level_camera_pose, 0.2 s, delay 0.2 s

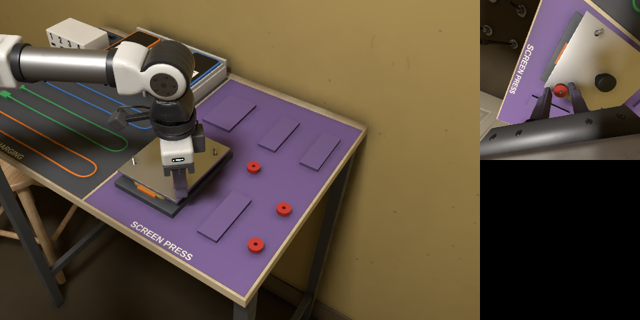R -89 569 537, 0 100 0, -18 0 98, 33. Base. Camera 1471, 2 69 72, 100 -3 0
R478642384500600500482500598033 B500500500

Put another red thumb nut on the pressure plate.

R479638385500600500458500591037
